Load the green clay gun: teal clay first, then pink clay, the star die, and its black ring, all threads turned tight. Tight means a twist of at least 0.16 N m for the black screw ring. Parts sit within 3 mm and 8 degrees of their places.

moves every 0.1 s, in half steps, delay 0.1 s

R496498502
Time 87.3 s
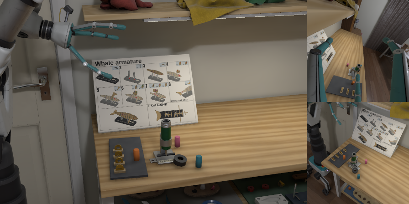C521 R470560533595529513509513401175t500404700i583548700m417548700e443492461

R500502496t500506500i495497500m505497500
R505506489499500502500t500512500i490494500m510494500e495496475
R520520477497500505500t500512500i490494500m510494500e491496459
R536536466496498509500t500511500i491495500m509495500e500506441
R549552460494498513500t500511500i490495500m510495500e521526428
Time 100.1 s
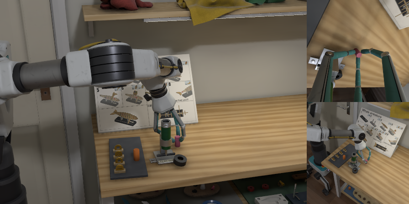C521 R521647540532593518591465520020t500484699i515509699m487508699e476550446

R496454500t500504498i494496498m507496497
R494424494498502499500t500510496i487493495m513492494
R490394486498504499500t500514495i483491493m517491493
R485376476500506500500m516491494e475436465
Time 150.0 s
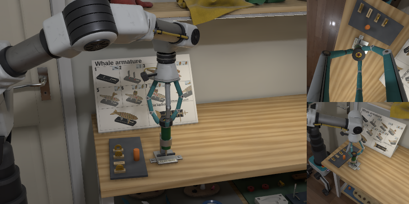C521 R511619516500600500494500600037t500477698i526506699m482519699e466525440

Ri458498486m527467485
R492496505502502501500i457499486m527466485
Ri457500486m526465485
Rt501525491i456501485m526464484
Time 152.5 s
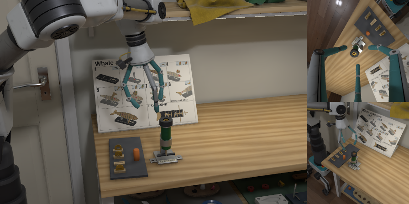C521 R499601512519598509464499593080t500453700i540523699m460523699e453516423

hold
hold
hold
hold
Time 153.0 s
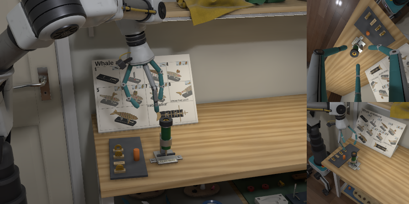C521 R499601512519598509464499593080t500453700i540523699m460523699e453516423

done
